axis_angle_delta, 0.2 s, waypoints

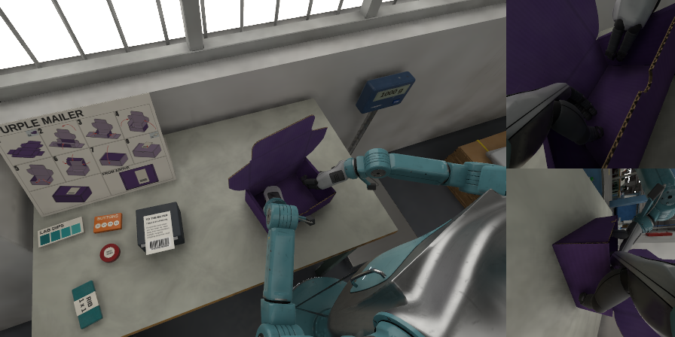R 451 -116 36, 65 -1 -76, 5 100 2, 21, tips 15 31 123, 21 68 125, 4 66 124. L 445 57 18, 3 -1 -100, -89 46 -3, 24, tips 15 -27 124, 21 -66 126, 4 -66 125. Base. Camera 194 362 881, 40 -34 -85, -58 -81 5

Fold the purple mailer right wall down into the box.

right position: 0.2 -0.5 -0.3; rotation: 0.85 0.52 0.00 0.7; gripper: 0.5; thumb: 0.2 1.3 -0.4; index: -0.1 -1.4 -0.4; middle: 0.0 -0.4 -0.1
left position: -0.1 -0.1 -1.3; rotation: -0.14 -0.92 0.37 0.2; gripper: 2.0; thumb: 0.5 -0.4 0.0; index: 0.0 0.0 -0.1; middle: 0.0 0.0 0.0
base: 0.0 0.0 0.0
